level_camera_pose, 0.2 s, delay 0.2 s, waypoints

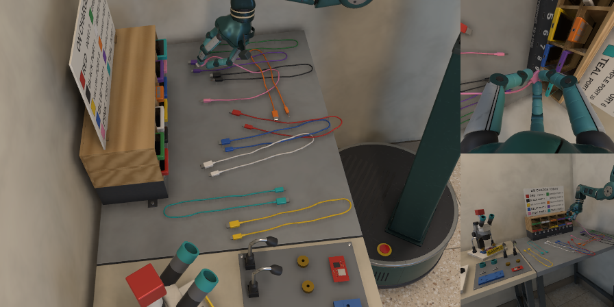R -121 886 1023, -70 71 -9, -71 -66 24, 12, tips 0 -18 153, 10 6 153, -13 7 153. Base. Camera 1058, -5 78 62, 100 6 0
R470722506430571491429434524012t500500500i500500500m500500500 B500500500

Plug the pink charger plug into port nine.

R451709510431572498447451570000t500506498i497498498m509495496
